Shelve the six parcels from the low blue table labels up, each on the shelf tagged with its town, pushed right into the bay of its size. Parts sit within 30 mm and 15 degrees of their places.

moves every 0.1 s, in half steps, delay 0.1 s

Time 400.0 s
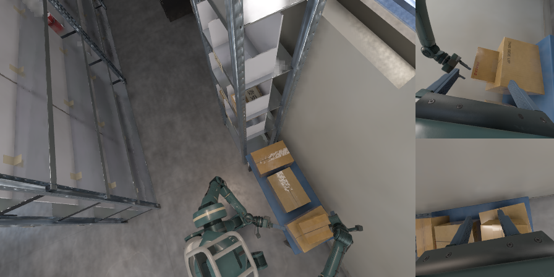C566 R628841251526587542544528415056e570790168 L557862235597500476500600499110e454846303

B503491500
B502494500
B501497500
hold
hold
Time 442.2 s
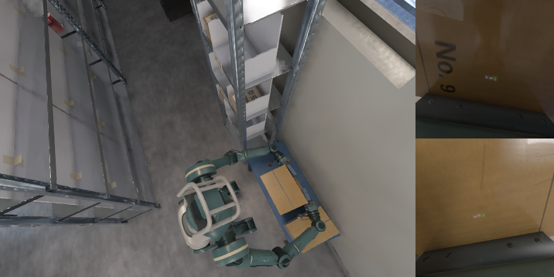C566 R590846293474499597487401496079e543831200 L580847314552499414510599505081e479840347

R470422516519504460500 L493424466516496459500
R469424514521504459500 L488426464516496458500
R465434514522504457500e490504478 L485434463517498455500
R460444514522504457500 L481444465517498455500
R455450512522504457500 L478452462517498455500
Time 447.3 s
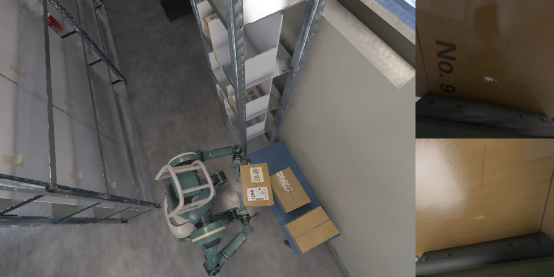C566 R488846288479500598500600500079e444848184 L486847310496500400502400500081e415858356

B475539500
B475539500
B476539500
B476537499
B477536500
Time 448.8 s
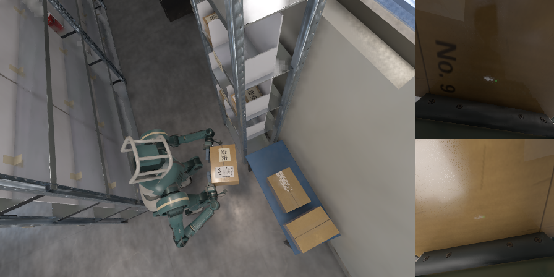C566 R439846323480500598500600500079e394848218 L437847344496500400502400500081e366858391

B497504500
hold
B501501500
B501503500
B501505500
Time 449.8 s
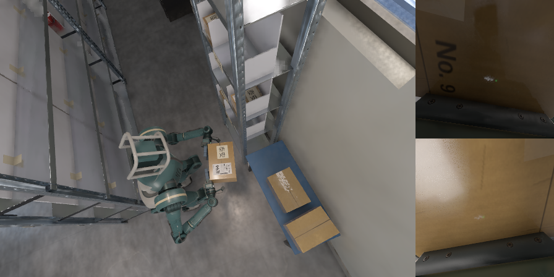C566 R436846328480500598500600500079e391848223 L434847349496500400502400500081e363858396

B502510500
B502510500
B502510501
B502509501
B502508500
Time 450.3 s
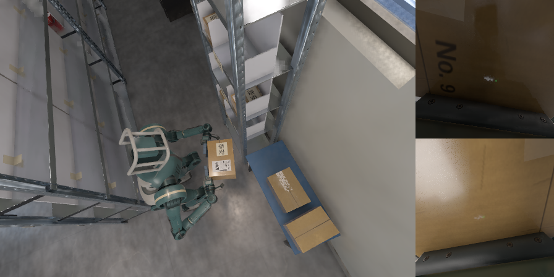C566 R435846334480500598500600500079e390848229 L433847355496500400502400500081e361858402

B502507500
B501506500
B501505500
B501503500
hold
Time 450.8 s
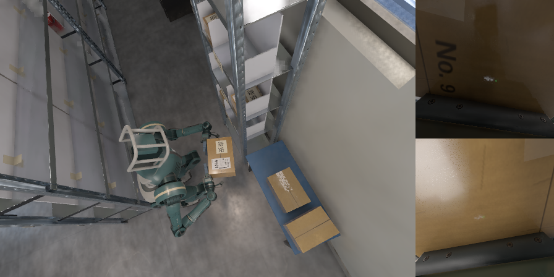C566 R434846337479500598500600500079e390848233 L432847359496500400502400500081e361858405

B500501500
B500502500
B500504500
B501505500
B502506500
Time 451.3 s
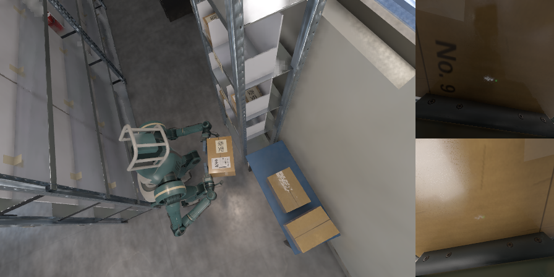C566 R434846338479500598500600500079e389848234 L432847360496500400502400500081e361858406

B502507500
B502509500
B502510500
B502510501
B502510501
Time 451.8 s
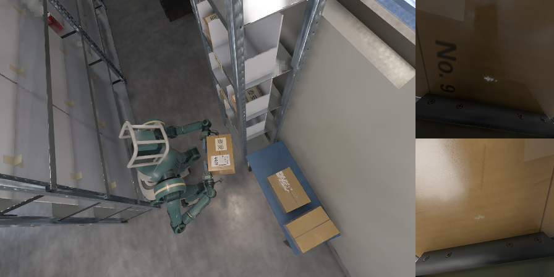C566 R433846343479500598500600500079e389848238 L431847364496500400502400500081e360858411

B502510500
B502509500
B502509500
B501508500
B501507500
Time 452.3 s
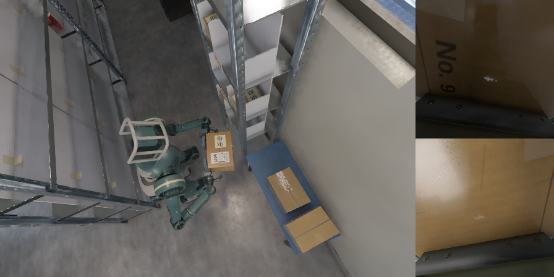C566 R432846348479500598500600500079e388848243 L430847369496500400502400500081e359858416

B501506500
B501505500
hold
hold
B501501500
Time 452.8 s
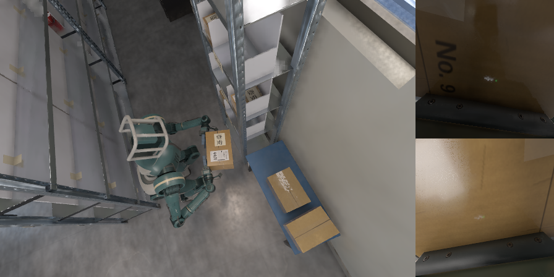C566 R431846351479500598500600500079e387848246 L429847372496500400502400500081e358858419

B501502500
B501504500
B501505500
B501507500
B501508501
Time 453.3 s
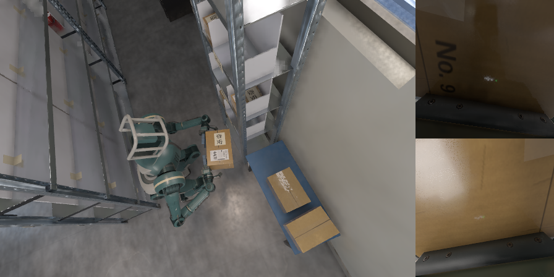C566 R431846352479500598500600500079e387848248 L429847374496500400502400500081e358858420

B502509501
B502509500
B502509500
B502510500
B502510500
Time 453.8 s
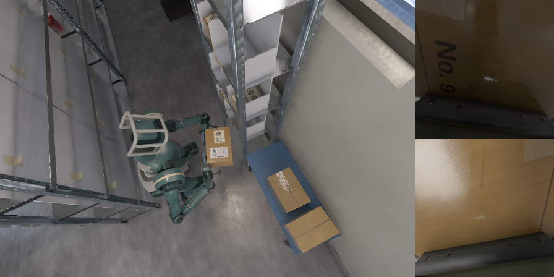C566 R430846357479500598500600500079e386848252 L428847378496500400502400500081e357858425

B502510500
B502509500
B502508500
B502507500
B501506501
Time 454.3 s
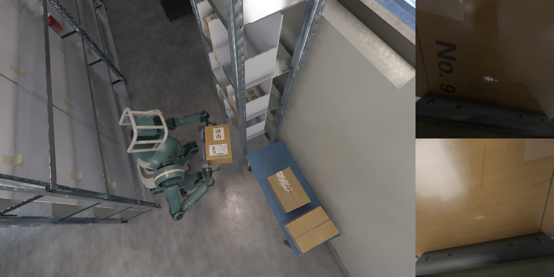C566 R429846362479500598500600500079e385848257 L427847383496500400502400500081e356858430

B501505500
B501504500
hold
hold
B500502500
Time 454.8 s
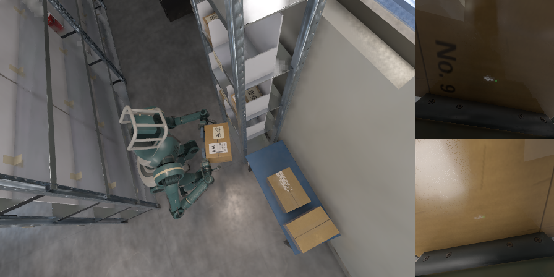C566 R429846365479500598500600500079e385848260 L427847386496500400502400500081e355858432

B501505500
R490494520 B501507500
B502508500
B502509500
B502510500
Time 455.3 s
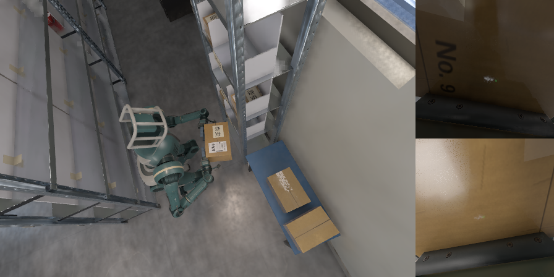C566 R428846367479500598500600500079e384848262 L426847388496500400502400500081e355858435

B502509501
B501507501
B501505500
B501504500
hold
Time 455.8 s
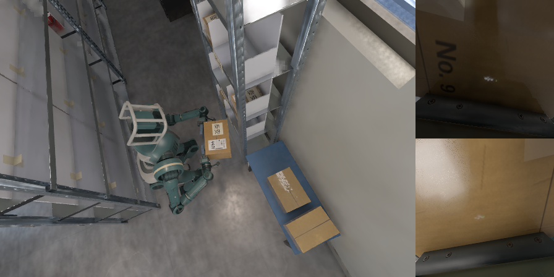C566 R427846372479500598500600500079e384848267 L425847393497500400502400500081e354858439

hold
hold
hold
R487482530501488497500 L490484483500508496500
R485464544501484497500 L487468495500504496500
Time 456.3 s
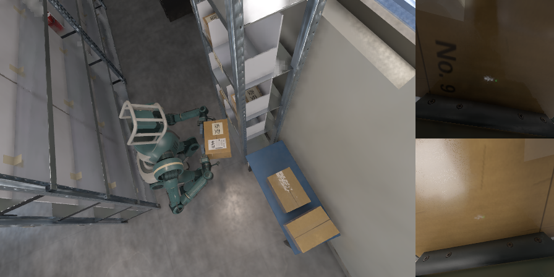C566 R427846372479500598500600500079e384848267 L425847393497500400502400500081e354858440

R481440564501478497500 L481442516500498496500
R478420581501474497500 L476422533501494497500
R477404592501472497500 L472408544501492497500
R476398597503470497500 L472402548498490496500
R475396598503468497500 L473400550500490496500
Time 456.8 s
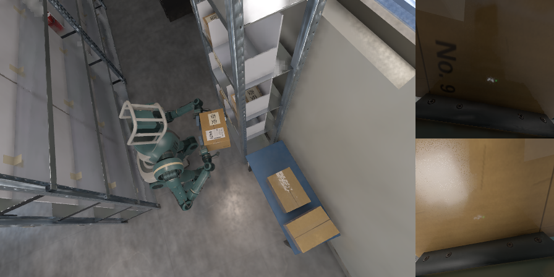C566 R426831385468501595501600499079e401852275 L421831406509500400503400500081e347856447

R473398598501468497500e619504634 L474400549501490497500e500482538
R471396595501472497500 L475398547501494497500
R469392591503478497500 L476396544501498497500
R464388585503482497500 L478392539501502497500
R462386579 L479390536
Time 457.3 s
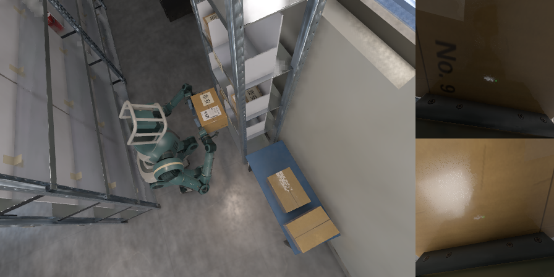C566 R423804406453501588501600499079e429851303 L415805426526500403502400501081e344849459

R458386577 L478388534
R460386576e554432627 L480388533
R461390573e543424621 L480392529
R461402569e532422608 L481402526
R464426556e519436584 L486428513
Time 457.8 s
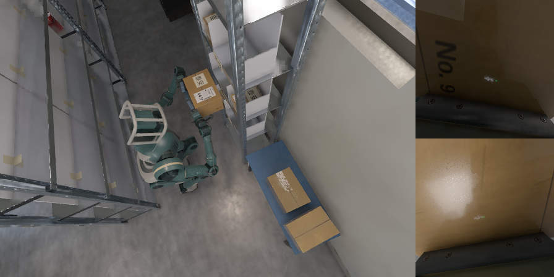C566 R418775422452501588501600500079e446836330 L410776442527500404502400501081e352834476

R471452542 L493454499
R479476530 L498478486
hold
hold
hold
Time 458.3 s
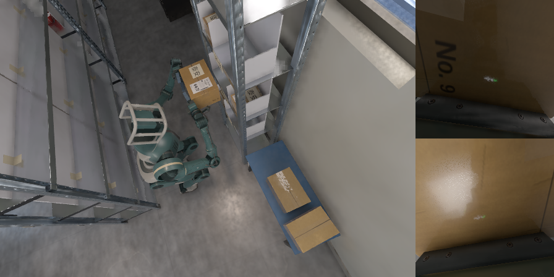C566 R416764428452500588501600500079e449827340 L408764448527499404502400501081e354826482

R496502524 L517504479
R514504531 L536506488
R541504541500488496500 L560506496
R558504548 L577506504501508497500
R566504553 L587506508
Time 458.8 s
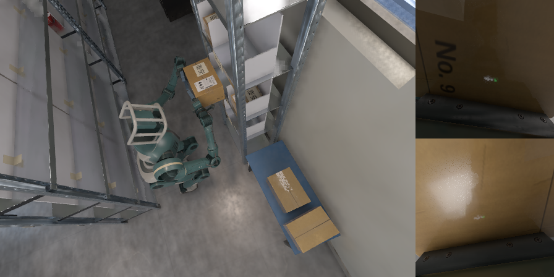C566 R425764431451501587501600500079e450826340 L416765452527499404502400501081e359824482

R566504553 L591506511
R563506550 L587506508
R555508547 L579508503
R534514540 L558514497
R515518528 L539520493
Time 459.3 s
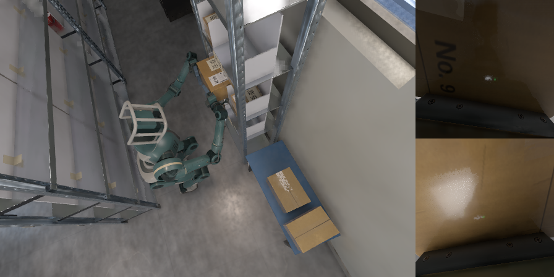C566 R447766440451501587501600500079e452820344 L438767460527499404502400501081e374816482

R501516513 L517516494
R497508497501494497500 L502510499
R500502496501502497500 L502504504502498499500
R508500498502512499500 L508502507502488499500
R511498499500514500500 L508498507500486500500
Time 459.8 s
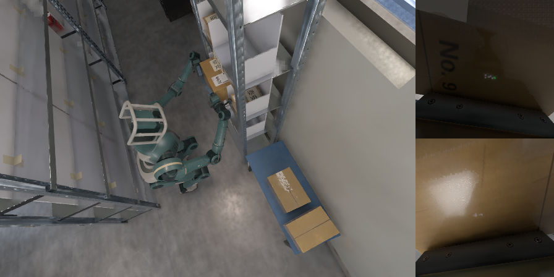C566 R450769440452501588502600500079e452820344 L441770463529500404501400500081e376815481

R511500499500512500500 L505498506500490500500
R506500504500512500500 L505498502500488500500
R505500506500516500500 L507498501500484500500
R507496510499526498500 L509496500500476500500
R509496514500534500500 L513496500500468500500
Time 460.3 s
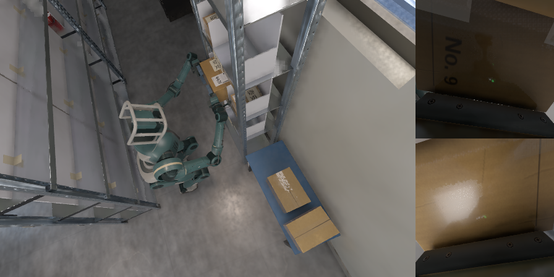C566 R452769441466501594502600500079e452822341 L443770464542500409501400500081e372817482

R510496513500536500500 L516496501500462500500
R515496513500538500500 L519496502499462498500
R522496514500538500500 L523498507499462498500
R525500517500538500500 L528500509500462500500
R530500517502538499500 L531500510500462500500
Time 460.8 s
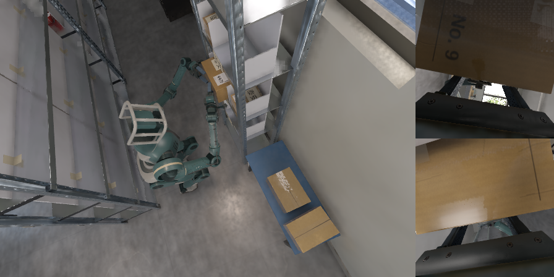C566 R456768445499500600502600500079e451824341 L448769465570500429501400501081e363823482

R532500516502538499500 L533500509500464500500
R531500514500538500500 L533500509500462500500
R531500514500538500500 L532500512500462500500
R530502513500536500500 L529500511500466500500
R530502513500532500500e479496530 L527502512500468500500
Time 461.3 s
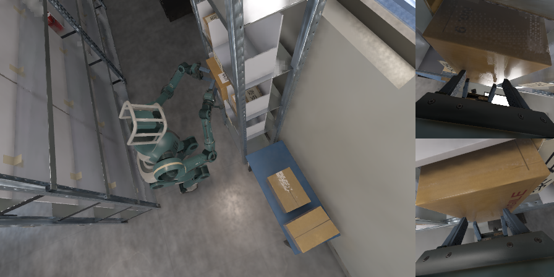C566 R464767449533499594502600500079e444826350 L456769467590500457501400500081e356823483

R527500512499526498500e493488519 L527500510500474500500
R525500511499522498500e501484513 L525500511500480500500
R519500509500516500500e505486506 L519502509499486498500
R513500505500508500500e508488503 L513502505499492498500
R508500503500504500500e506494499 L508502503500496500500
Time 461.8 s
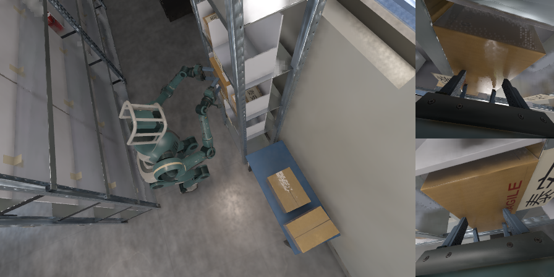C566 R470767452552499586502600500079e441824354 L462769469597500476500400501081e356822484

hold
hold
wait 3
L503500501
hold
hold
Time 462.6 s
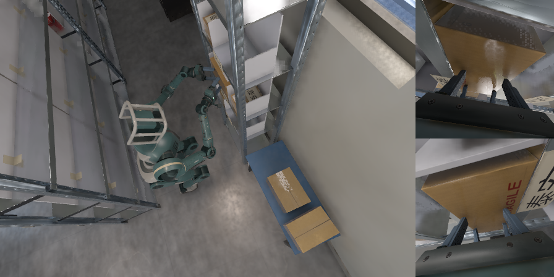C566 R470767452553499585502600500079e442823354 L463769470597500477500400501081e356822484

hold
R488496488500502500500e509496491 L484496499500498500500
R473494475500504500500e517494485 L465492496500496500500
R455492455497506499500e511502486 L440490490503496501500
R448498440495506498503e500514487 L430496482503496503497
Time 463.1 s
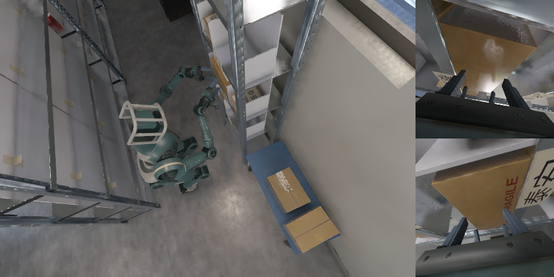C566 R466767448554499584502600500079e444823353 L458768469598500479500400501081e353822484

R465520428488504497500e504522470 L446514463508502507500
R493552424479502498500e514528445 L477538447510510513500
R523580421471498498500e524532418 L512562431515518517500
R541596422465494496500e527532397 L534576420520524519500
R550604417463492497500e524528385 L540582415520528519500
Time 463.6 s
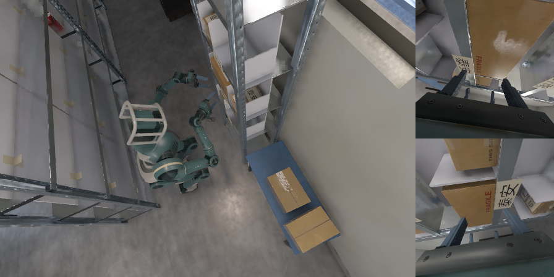C566 R463779428556512582505598482082e447829341 L451777456595513471510401490078e344821485

R546602415463492497504e517520380 L538582414520528519500
R542598410465492496500e511512376 L533580414520530519500
R540596406465492496505e504502375 L531580415520530519500
R539592403463492497500 L531580415520530519500
R538590401462490498500 L529578414523530520497
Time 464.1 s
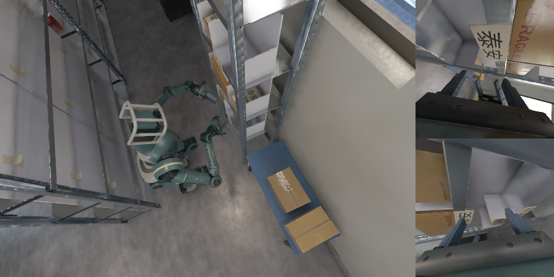C566 R475805404551538578510587451087e451834308 L460799433580536452521408468078e358823483

R537588399463490497500 L525580411523530522500
R538586396463490497503 L524580409523532522500
R540586396463488497500 L523584406525534521500
R542584401463488497500 L520584405527534521500
R546582408464486494500e480456428 L519588403528534522500
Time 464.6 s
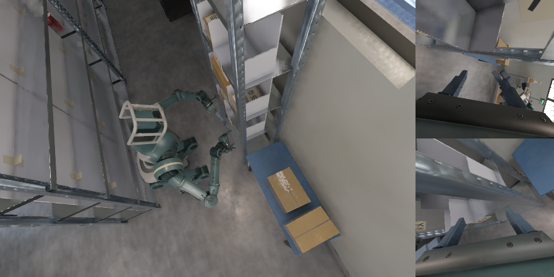C566 R485829377545561565519565426090e446827277 L467821408554561442524423441075e379824475

R550580417466484494500e486460445 L517588404531536523500
R558578429469484495500 L514590406533536524500
R560574444471482494503 L511586409533536524500
R560568459474482492500 L511580418532534522500
R556560470479482492500 L508570428529530520500
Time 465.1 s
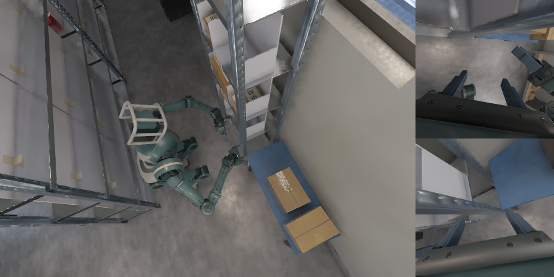C566 R500850357540576551534539414093e442819265 L471845382518586452513449415075e403821456

R544544482485486496500 L504550447520522515500
R529528491492492497500 L503530468513514509500
R514512496 L502514486
R504504498497500499500
hold
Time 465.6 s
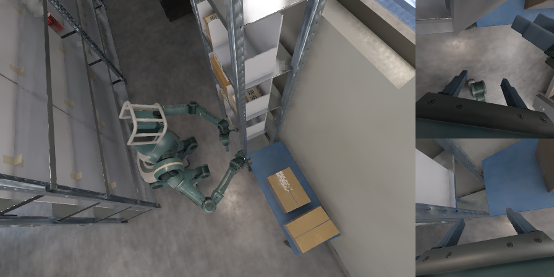C566 R509858353538580547543530415093e444820267 L472855372503593463504463407075e413817439

hold
L500500500500500500500
B500497500
B500490500
B500482499
B500476499
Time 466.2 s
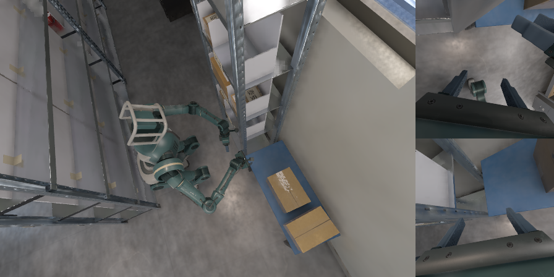C566 R509858352538580546542529414093e445820266 L473855370503593463504463407075e414817438

B500471499
B500468498
B500467498
B500467499
B500469499
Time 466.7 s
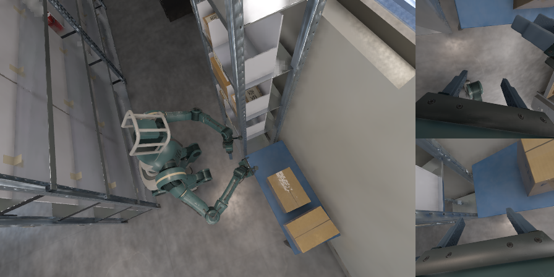C566 R515858337538580546542529414093e450820251 L479855355503593463504463407075e420817423

B500473499
B500478499
B500485499
B500492499
hold
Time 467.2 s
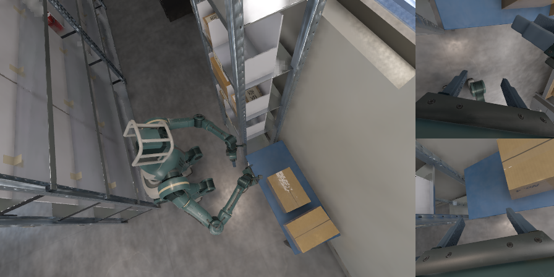C566 R520858324538580546542529414093e455820238 L484855342503593463503463407075e426817411

B500498500
B501495500
B503492500
B504489500
B505486501
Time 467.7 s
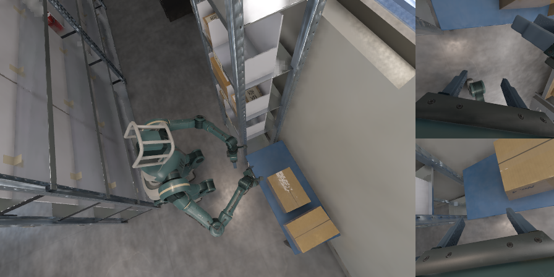C566 R522858322539580546542529414093e457820236 L485855340503593463503463407075e427817409

B505483501
B506481500
B507479500
B508477500
B509475501
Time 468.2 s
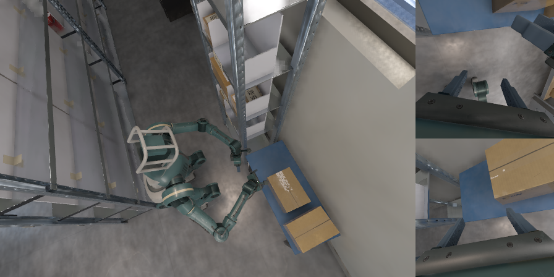C566 R528858314539580546542529414093e463820229 L492855333503593463503463407075e433817401

B509473501
B510471501
B511469500
B511467500
B512465500
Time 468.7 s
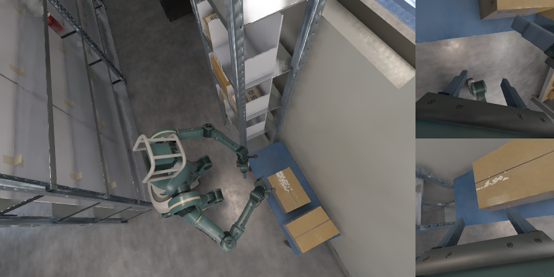C566 R538858303538580546542529414093e474820217 L502855321503593463504463407075e444817389

B512464501
B513463501
B513462501
B513461500
B513461500
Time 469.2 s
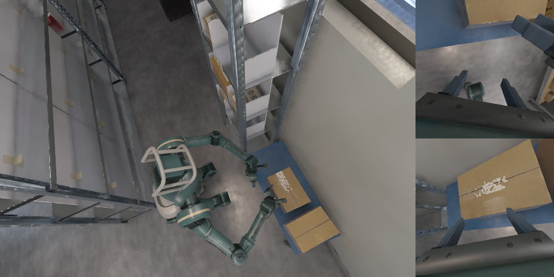C566 R552858288538580546542529414093e488820202 L516855306503593463504463407075e457817374

B513460501
B514460501
B514460501
B514460501
B513460501
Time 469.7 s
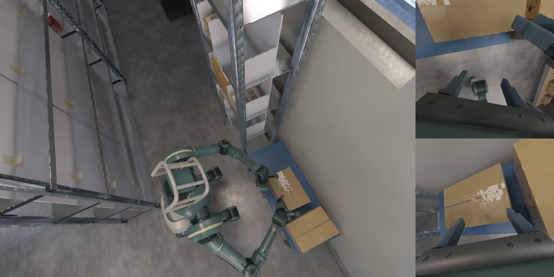C566 R567858271538580546542529414093e503820185 L531855289503593463504463407075e472817357

B513461500
B513462500
B513462501
B512463501
B512464500
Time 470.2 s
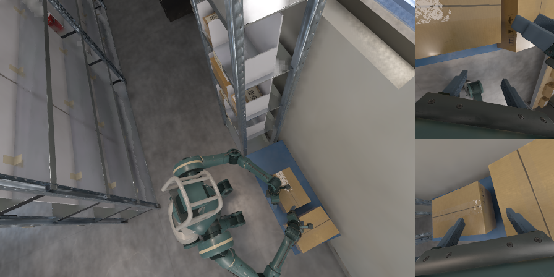C566 R582858255538580546542529414093e518820169 L545855273503593463504463407075e487817340

B512466500
B511467501
B510469501
B510471500
B509473500
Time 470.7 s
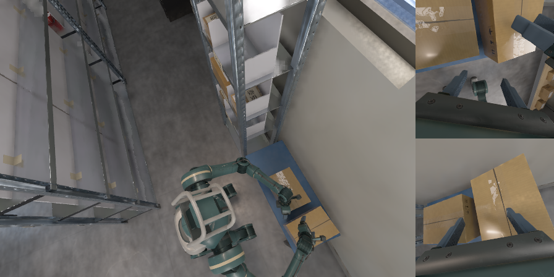C566 R595858240538580546543529414093e531820154 L558855258503593463504463407075e499817326

B508475501
B508478501
B507480500
B506482500
B505485500
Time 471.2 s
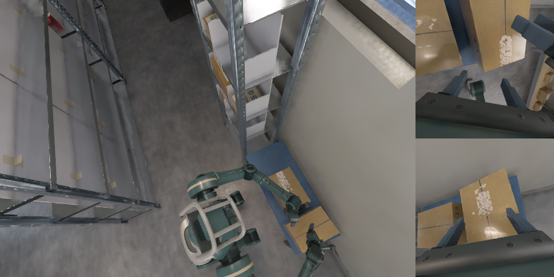C566 R604858230538580546543529414093e540820144 L567855248503593463505463407075e508817316

B505487500
B504490500
B502492500
B501495500
hold
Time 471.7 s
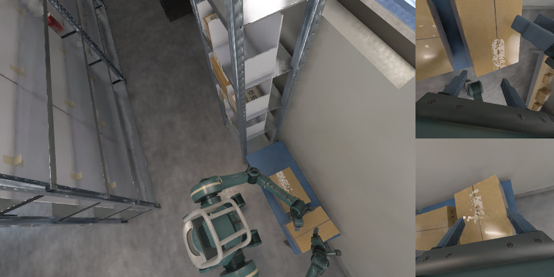C566 R609858225538580546543529414093e545820139 L572855243503593463505463407075e513817311

hold
hold
hold
L514506507
R501500497 L528512513
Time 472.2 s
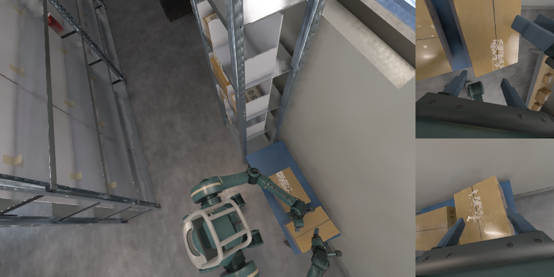C566 R609858225538580546543529414093e545820138 L572855243503593463505463407075e513817310

R503502497 L547520520
R503502497 L559526523500502500500
R501502497500502500500 L554522517
R501500497 L539514508
L520508504
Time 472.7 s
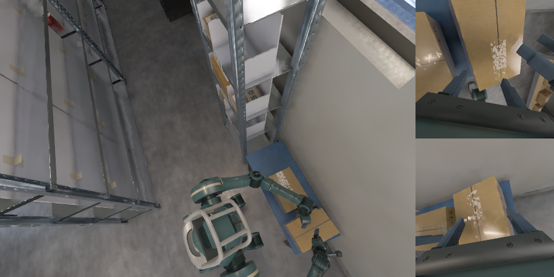C566 R609859224538580546542529414093e545820138 L584860247502593463504462407075e517814303

hold
hold
L500500500
R500504500 L500504500
R500518500 L502518499
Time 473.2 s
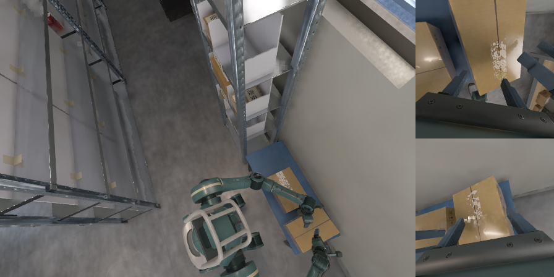C566 R609858224538580546542529414093e545820138 L587861248503593463504463407075e517813301

R500536500 L501536497
R499554503 L503552497
R497560508 L506558493
R491546515503498501500 L509546485497500499500
R486522522 L510524480497498497500
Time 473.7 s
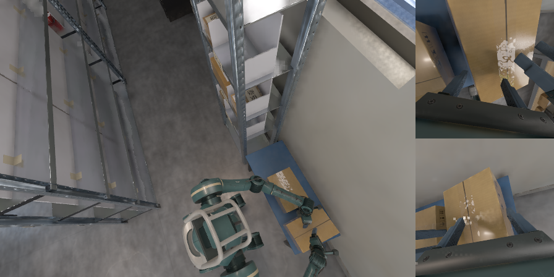C566 R609870225538580546542529414093e543824140 L588873246503593462504462407075e517816297

R485494520503496503500 L511494475494498496500
R480470524507494506500 L508470470491500495500
R478438523509496505497 L503438468
R475412523 L496408467
R472402522 L491394467e509470524
